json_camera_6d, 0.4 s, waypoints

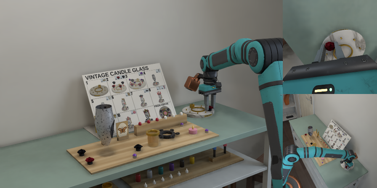R 348 65 1912, 4 96 27, -85 17 -50, 30. Camera 1424, -4 -96 -27
{"arm": {"position": [0.348, 0.065, 1.912], "rotation": [0.524, 0.211, -0.825, -0.851, 0.175, -0.495], "gripper": 0.030}}

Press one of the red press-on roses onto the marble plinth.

{"arm": {"position": [0.348, 0.077, 1.915], "rotation": [0.524, 0.210, -0.825, -0.851, 0.174, -0.496], "gripper": 0.020}}
